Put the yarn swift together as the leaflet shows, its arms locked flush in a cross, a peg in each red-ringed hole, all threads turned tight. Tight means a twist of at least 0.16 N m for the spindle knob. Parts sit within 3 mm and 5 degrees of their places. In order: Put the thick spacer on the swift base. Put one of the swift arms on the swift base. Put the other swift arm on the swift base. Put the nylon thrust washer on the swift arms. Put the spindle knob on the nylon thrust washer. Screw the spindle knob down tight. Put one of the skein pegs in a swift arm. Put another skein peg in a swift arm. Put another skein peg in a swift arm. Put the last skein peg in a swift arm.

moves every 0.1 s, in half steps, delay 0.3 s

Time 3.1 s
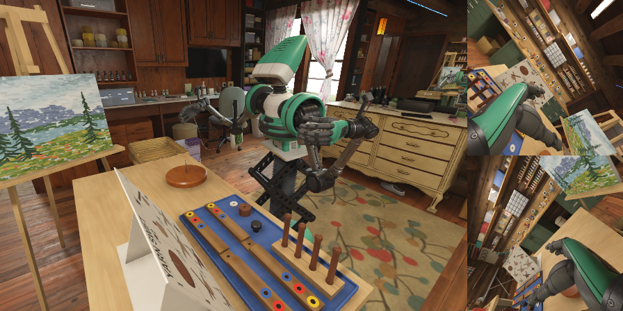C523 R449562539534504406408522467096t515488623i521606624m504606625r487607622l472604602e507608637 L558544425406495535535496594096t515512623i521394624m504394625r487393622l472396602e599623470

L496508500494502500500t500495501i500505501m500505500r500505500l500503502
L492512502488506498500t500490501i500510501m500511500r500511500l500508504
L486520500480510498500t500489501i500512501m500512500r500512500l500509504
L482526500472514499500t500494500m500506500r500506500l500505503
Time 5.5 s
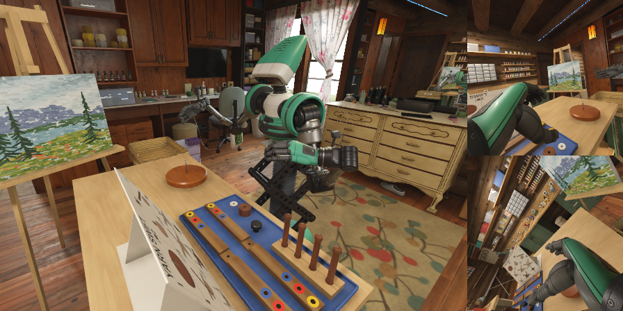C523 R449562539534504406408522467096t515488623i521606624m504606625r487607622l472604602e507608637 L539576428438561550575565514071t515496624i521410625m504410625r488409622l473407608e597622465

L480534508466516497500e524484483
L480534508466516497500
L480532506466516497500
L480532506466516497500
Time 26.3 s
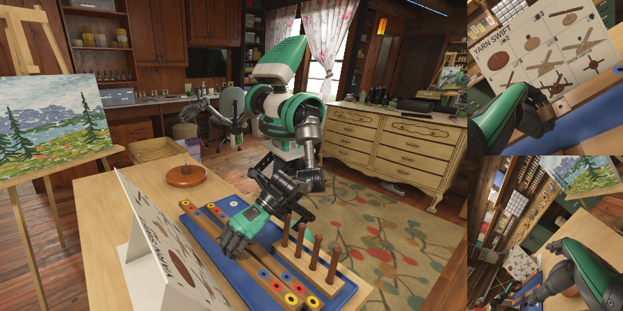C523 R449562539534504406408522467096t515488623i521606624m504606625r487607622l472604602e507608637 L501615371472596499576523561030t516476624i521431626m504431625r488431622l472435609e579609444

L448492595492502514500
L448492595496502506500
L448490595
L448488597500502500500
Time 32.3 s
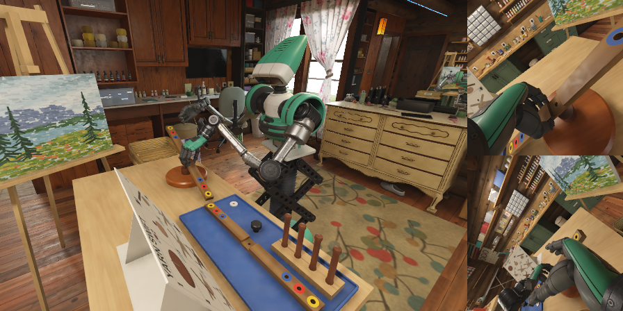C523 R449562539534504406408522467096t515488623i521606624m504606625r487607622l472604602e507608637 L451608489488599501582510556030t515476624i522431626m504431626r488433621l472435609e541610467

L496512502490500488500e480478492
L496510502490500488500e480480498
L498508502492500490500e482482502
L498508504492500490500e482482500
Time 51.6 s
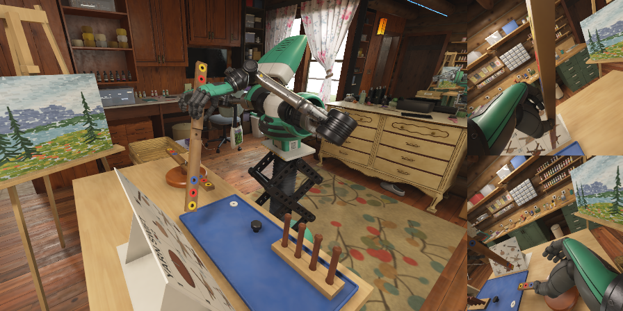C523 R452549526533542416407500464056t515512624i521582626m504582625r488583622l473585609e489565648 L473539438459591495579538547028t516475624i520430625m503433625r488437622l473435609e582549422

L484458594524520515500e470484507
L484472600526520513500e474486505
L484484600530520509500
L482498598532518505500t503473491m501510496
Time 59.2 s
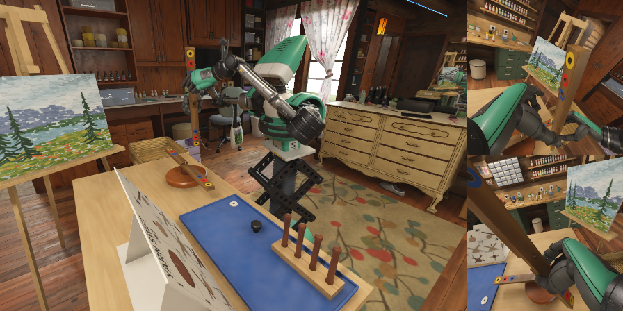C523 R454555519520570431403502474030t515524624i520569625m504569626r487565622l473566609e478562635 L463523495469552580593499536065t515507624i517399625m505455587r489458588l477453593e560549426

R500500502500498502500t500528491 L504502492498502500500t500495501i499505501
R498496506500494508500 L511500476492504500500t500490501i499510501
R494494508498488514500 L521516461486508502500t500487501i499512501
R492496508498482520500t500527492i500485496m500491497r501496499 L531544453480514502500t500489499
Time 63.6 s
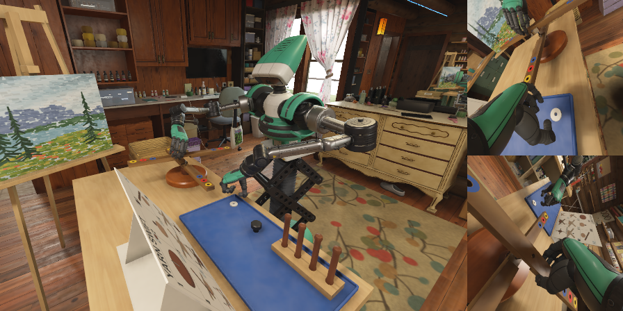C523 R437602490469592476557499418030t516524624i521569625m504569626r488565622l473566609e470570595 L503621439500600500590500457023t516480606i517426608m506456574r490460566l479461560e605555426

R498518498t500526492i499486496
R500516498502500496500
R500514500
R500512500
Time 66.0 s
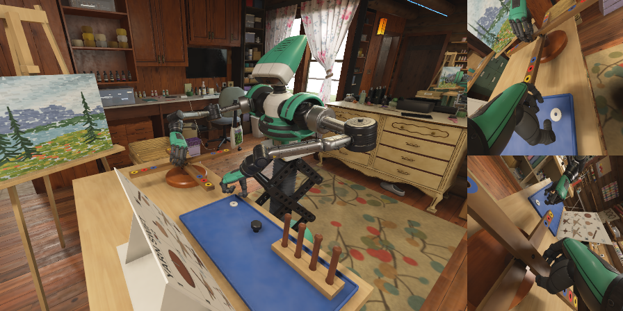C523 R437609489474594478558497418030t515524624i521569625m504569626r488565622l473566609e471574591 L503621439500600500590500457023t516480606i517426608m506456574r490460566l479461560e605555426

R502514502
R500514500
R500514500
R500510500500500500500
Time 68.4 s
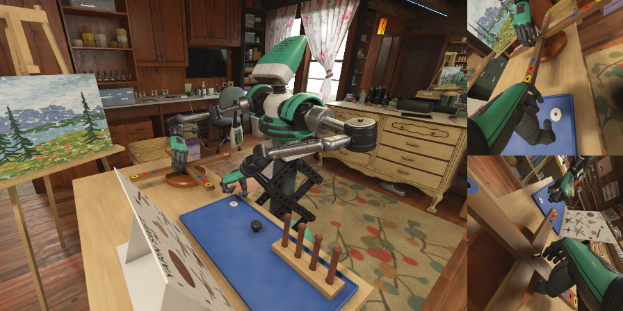C523 R437615489474594478558497418053t515513624i521580626m504581625r487581622l473583609e471575591 L503621439500600500590500457023t516480606i517426608m506456574r490460566l479461560e605555426

R500438520498508502500 L498548502
R501428544500516502500 L500548500
R500434574500522504500e494466582 L502540500
R500454596500526504500e502472602 L500528500
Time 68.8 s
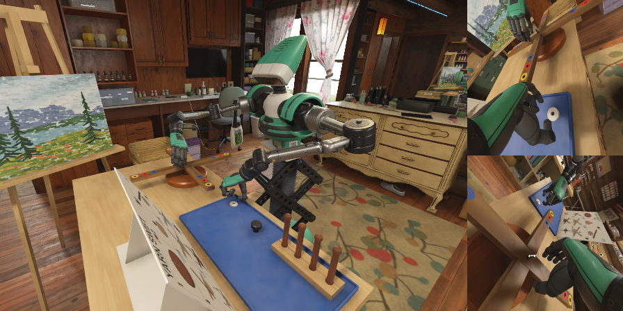C523 R437609490473594478557497418053t515513624i521580626m504581625r488581622l473583609e470574592 L502626439500600500590500457023t516480606i517426608m506456574r490460566l479461560e604556425

R499466608500526504500e513478608 L500514502
R499472610500526504500e520482606
R499474610502528504500e528480601
R499474608502528504500e536480599
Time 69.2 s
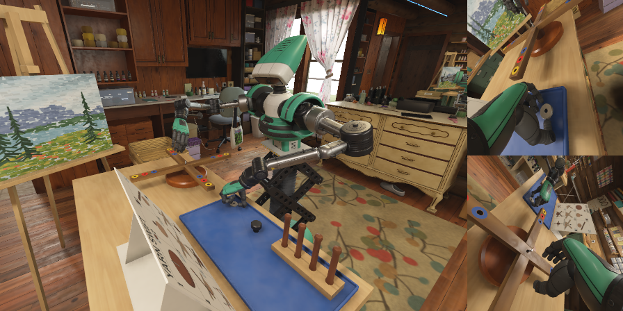C523 R437596506467593483542499409053t515513624i521580626m504581625r488581622l473583609e470568608 L502633439500600500590500457023t516480606i517426607m506456574r490460566l479461560e602558425

R499472608500526504500e542478591
R499472610500526504500e548478585
R497468608502528504500e554474583
R499468608502528504500
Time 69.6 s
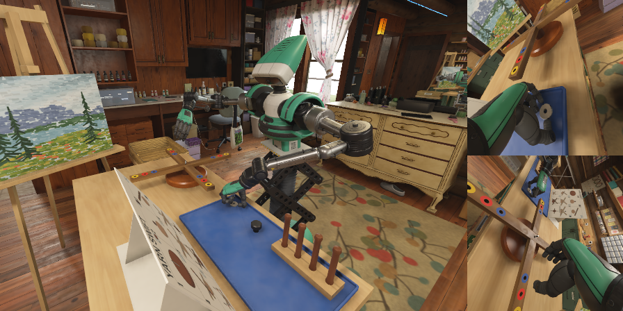C523 R436589530460591490524500403053t515513624i521580626m504581625r488581622l473583609e476565630 L502633439500600500590500457023t516480606i517426607m506456574r490460566l479461560e602558425

R499466608500528502500
R498466606500526502500
R496464606502526504500
R496464606502528504500
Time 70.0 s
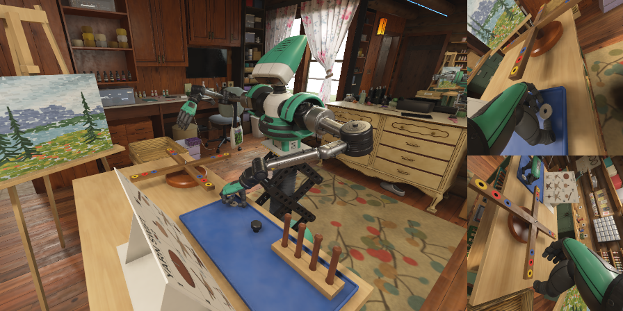C523 R436582553456590499504500400053t515513624i521580626m504581625r488581622l473583609e488560648 L502633439500600500590500457023t516480606i517426607m506456574r490460566l479461560e602558425

R496464606500528504500
R498464606500526504500 Li500500501
R498464604502526504500
R498466596502524504500
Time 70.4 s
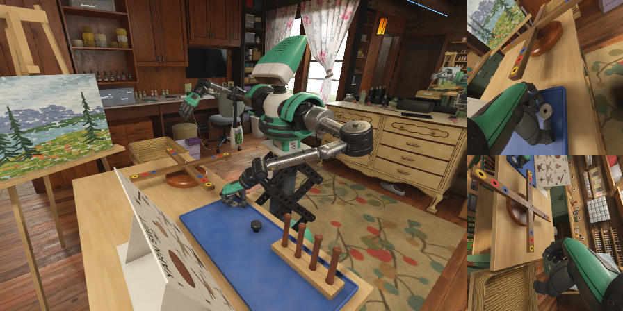C523 R436574576454588508484500401053t515513624i521580626m504581625r488581622l473583609e504555661 L502633439500600500590500457023t516480606i517426607m506456574r490460566l479461560e602558425

R498474574500520504500
R497484552500514502500
R499492526
hold
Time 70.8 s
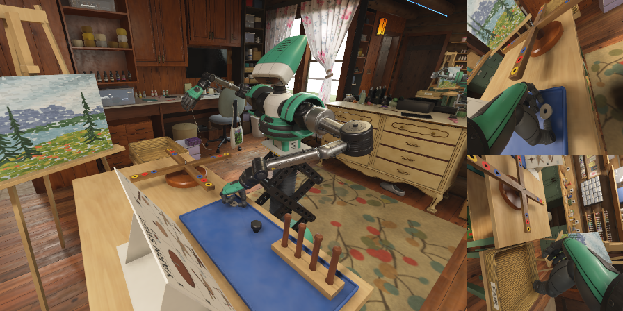C523 R436566597453587516466499406053t515513624i521580626m504581625r488581622l473583609e519551668 L502633439500600500590500457023t516480606i516426608m506456574r490460566l479461560e602558425

hold
hold
R500502500500502500500 Lt501495500i500505500
hold
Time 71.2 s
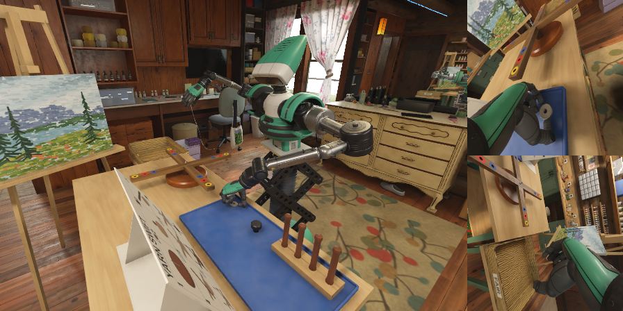C523 R435564602453587518462499407053t515513624i521580626m504581625r488581622l473583609e524550669 L502633439500600500590500457023t516480606i517426608m506456574r490460566l479461560e602558425

Li501505500
Li501505500
Li500505500
Lt500502499i500501499r500500499
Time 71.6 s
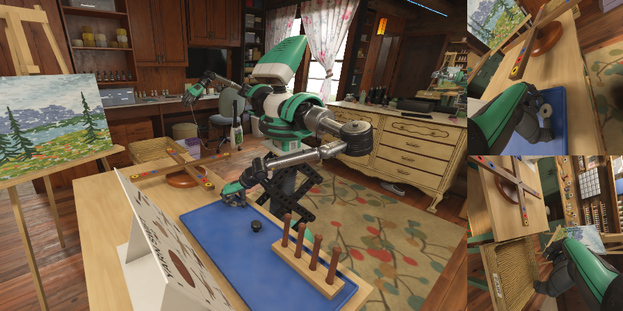C523 R435564602454587519462499408053t515513624i521580626m504581625r488581622l473583609e524550669 L502633439500600500590500457018t517476606i517430608m506456574r490460566l479461560e602558425

Lt500499499i500502498m500500497r500500497l500499498
L500506500t500498499l501500497
L500504500t500496499i500504499m500500497r500500497l501500497
Lm500500497r500500497l501500497
L500504500m500500497r500500497
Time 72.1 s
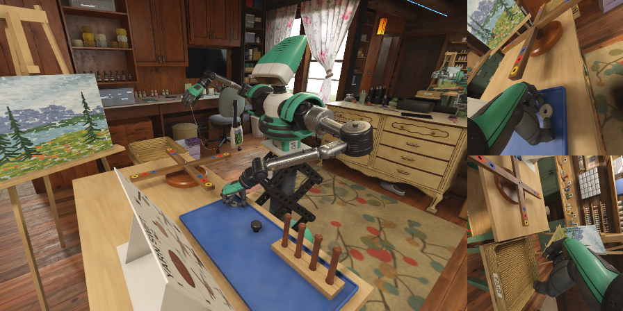C523 R435564602454587519462499408053t515513624i521580626m504581625r488581622l473583609e524550669 L502633439500600500590500457016t517476606i517433607m506456572r490460565l479461558e602558425

Lm500500497r500500497l500500498
Lm500500497r500500497l500499498
hold
Lm500500497r499499498l500499498
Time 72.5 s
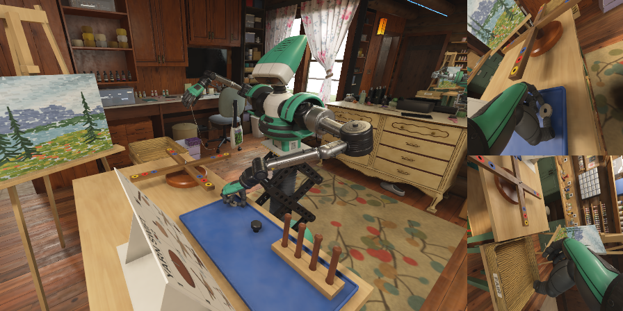C523 R435564602454587519462499408053t515513624i521580626m504581625r488581622l473583609e524550669 L502633439500600500590500457015t517475606i517432607m506456569r490460561l479461555e602558425

hold
hold
L500496500r500498499l500499500
L500488500
L500482500498500504500
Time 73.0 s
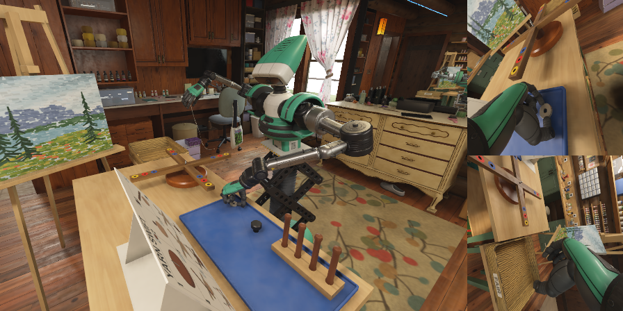C523 R435564602454587519462499408053t515513624i521580626m504581625r488581622l473583609e524550669 L502633439500600500590500457015t517474606i517432607m506456565r490459558l479459552e602558425

L500476500498500506500
L500468500496500514500
L498460500495500522500
L492452502491502530500
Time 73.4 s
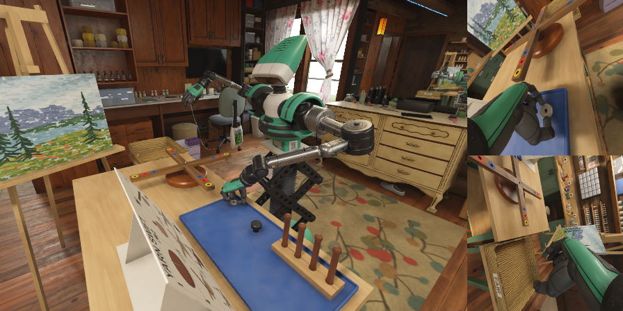C523 R435564602454587519462499408053t515513624i521580626m504581625r488581622l473583609e524550669 L502630439498600499590501457015t517474606i517432608m506456564r490458557l478459552e603557425

L482444504491502534500
L462440513493500532500
L443440525493500526500
L425452544496500516500
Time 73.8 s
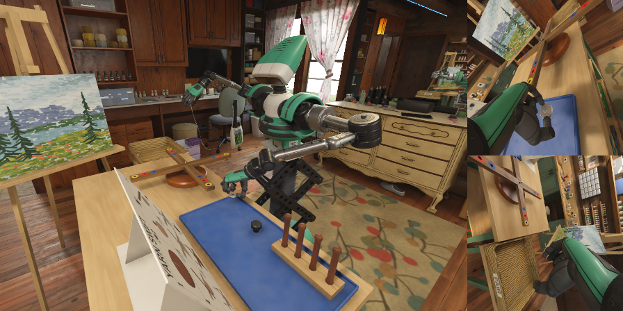C523 R435564602454587519462499408053t515513624i521580626m504581625r488581622l473583609e524550669 L501620439481598495588515456015t517474606i517432608m506456564r490458557l478459552e609552427

L417464556
L417476564500500502500
L420482568
L424488574
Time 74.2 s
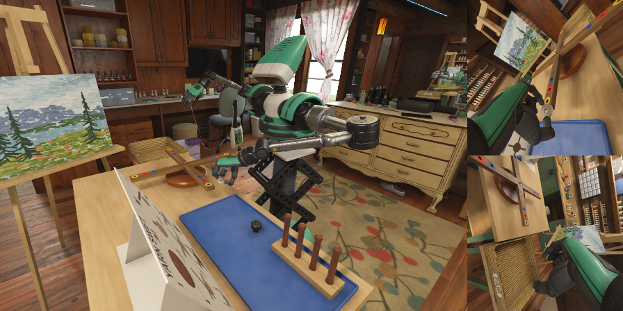C523 R436564602454587519462499408053t515513624i521580626m504581625r488581622l473583609e524550669 L487608446466593491585527455015t517474606i517432608m506456564r490458557l478459552e607553426

L426490578e404546496
L430492582
L432494584
L434494584500500498500
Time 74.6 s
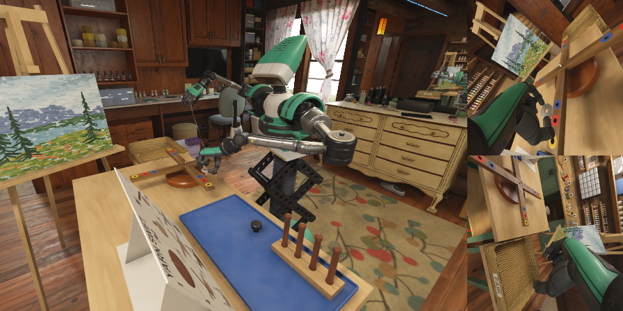C523 R435564602454587519462499408053t515513624i521580626m504581625r488581622l473583609e524550669 L471604460466593491585527455015t517474606i517433608m506456564r490458557l478459552e588566423

L436494584502500490500
L440498579506500480500
L446504573507500472500
L457512559509500468500e407488544
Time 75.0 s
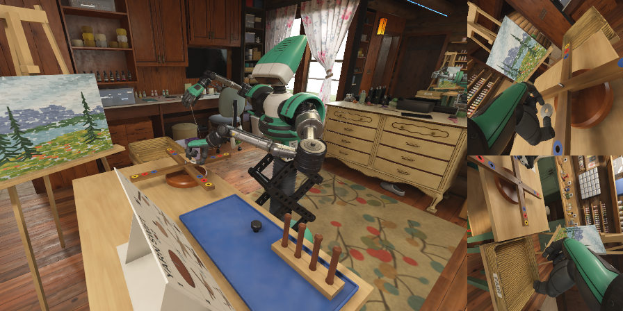C523 R435564602454587519462499408053t515513624i521580626m504581625r488581622l473583609e524550669 L456602478467594491586526455015t517474606i517433608m506456564r490458557l478459552e567575426

L469520543509500470500
L483522524505500476500
L494520510504500484500t500499500
L498512502502500492500i501504499m500500501
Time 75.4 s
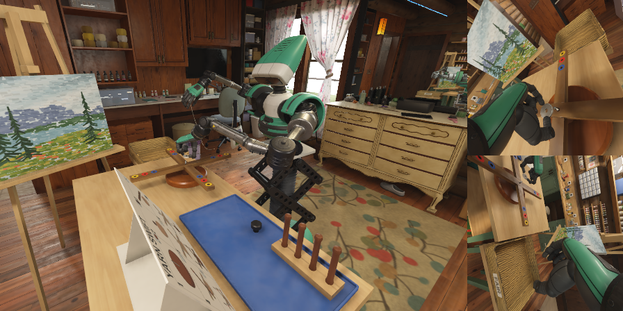C523 R435564602454587519462499408053t515513624i521580626m504581625r488581622l473583609e524550669 L447604492488599497590509456015t517474606i517433608m506456564r490458557l478459552e544576435

L500508500t500501500i501503499m500500502r500501501l501501501
Lt499500499r500501502
Li500502499m500500502r500501502l500501502
L500502500500500502500t500497499i500503499m500500502r500500502
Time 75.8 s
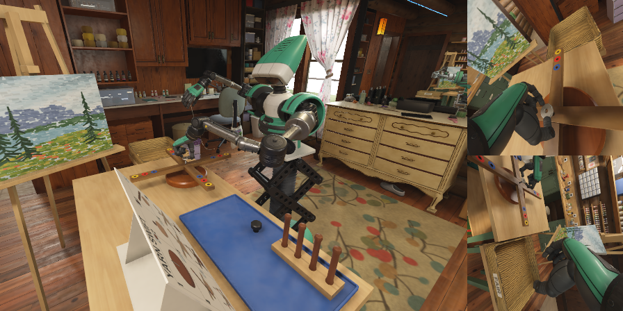C523 R435564602454587519462499408053t515513624i521580626m504581625r488581622l473583609e524550669 L445607495498600499590501457015t517474607i517433608m506456564r490458557l478459552e538576440

L500504498500500506500
L500508496500500508500
L500512496500500506500
L502514498
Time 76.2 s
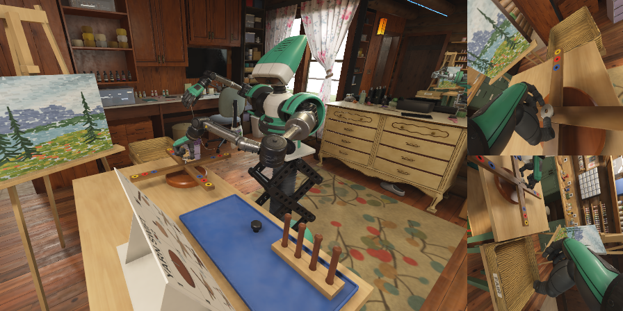C523 R435564602454587519462499408053t515513624i521580626m504581625r488581622l473583609e524550669 L445607495498600499590502456015t517475606i517433608m506456567r490459560l478460554e538576440

L502516500
L500518502
L500518500
L500518500
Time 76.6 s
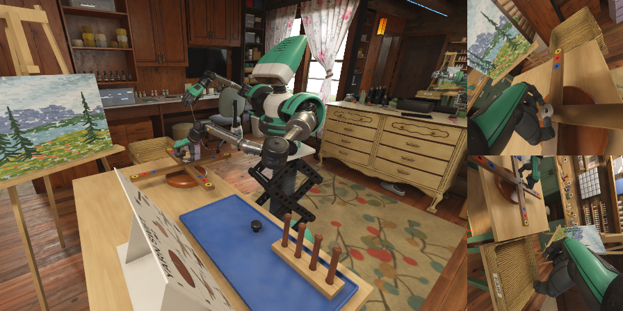C523 R435564602454587519462499408053t515513624i521580626m504581625r488581622l473583609e524550669 L445609494494600499590505456015t517474607i517433608m506456568r490458560l478460555e540577439

L500516500
L500512502
L500508500
hold
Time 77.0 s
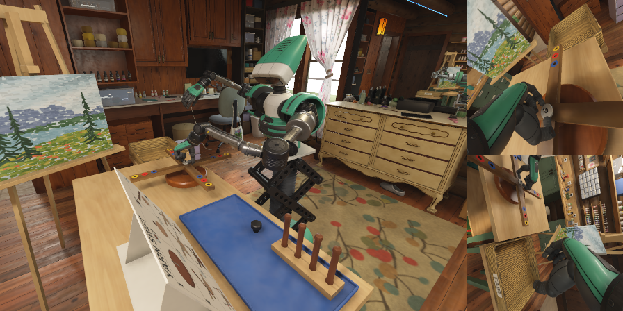C523 R435564602454587519462499408053t515513624i521580626m504581625r488581622l473583609e524550669 L445613494494600499590505456015t517474607i517433608m506456568r490458560l478460555e540579439

hold
hold
Lt500499499i500502499
Lt499500500i500501500
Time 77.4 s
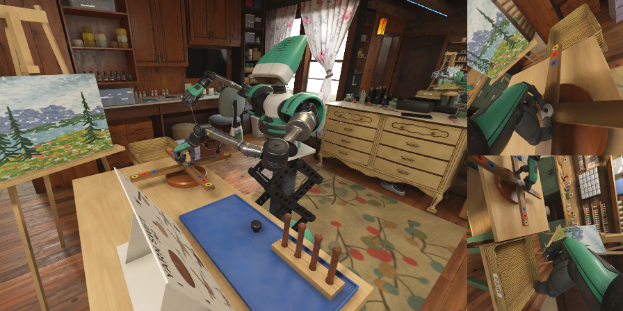C523 R435564602454587519462499408053t515513624i521580626m504581625r488581622l473583609e524550669 L445614494494600499590505456015t517474607i517433608m506456568r490458560l478460555e540579439

Lt500501500i500499500
Lt500502500i500498500
Lt500503500i500497500
Lt499506501i499493500m500500503r500500502l500500502
Lt499505500m500500504r500502503
Lm500500505r500501504
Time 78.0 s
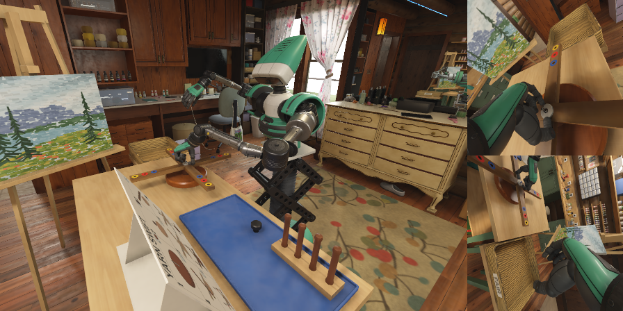C523 R435564602454587519462499408053t515513624i521580626m504581625r488581622l473583609e524550669 L445614494494600499590505456017t517476607i517432608m506456568r490458560l478460555e540579439

Lr500501503l500500502
Lm500500502r500500502
L500496500m500500501r500500502
L500486500l501500501
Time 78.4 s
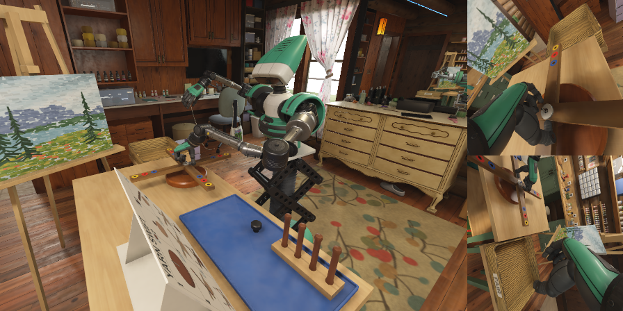C523 R435564602454587519462499408053t515513624i521580626m504581625r488581622l473583609e524550669 L445614494494600499590505456025t516481607i516426608m506456572r490460564l478460557e540579439

L500474502l501501502
L502462502l501501501
L502460500
L500468500
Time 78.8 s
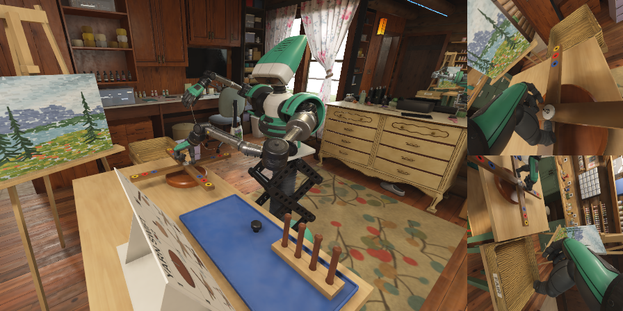C523 R435564602454587519462499408053t515513624i521580626m504581625r488581622l473583609e524550669 L445611494494600499590505456025t516481607i516425608m506456574r490460566l478460558e540579439

L500480500
hold
hold
hold
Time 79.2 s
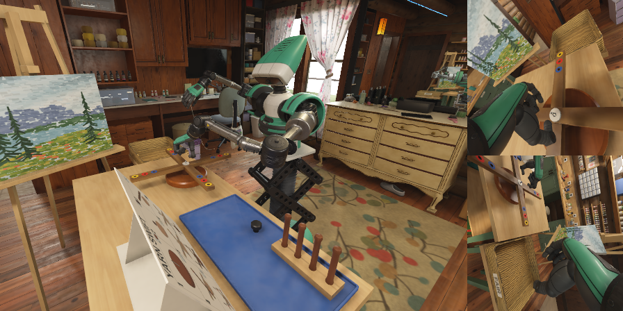C523 R435564602454587519462499408053t515513624i521580626m504581625r488581622l473583609e524550669 L445604495494600499590505456025t516481607i516425608m506456574r490460566l479461559e539576439

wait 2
Lt501501503i499497505
Lt503509513i498487514
Lt501519517i498476516
Lt497527512i500474509
Lt498521505i501484502
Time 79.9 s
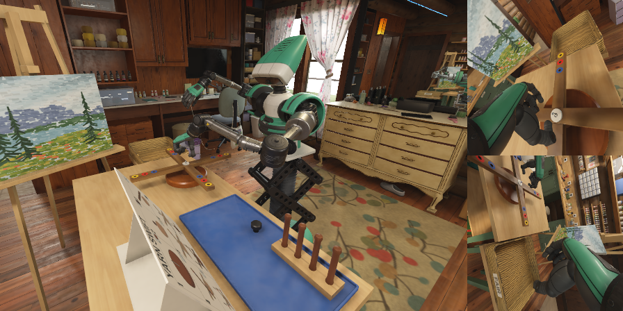C523 R435564602454587519462499408053t515513624i521580626m504581625r488581622l473583609e524550669 L445603494494600499590505456027t516482608i516423611m506456574r490460566l479461559e539576439

Lt499513500i501494499
Lt500505499
hold
L500500498500500502500t499497501i500503501
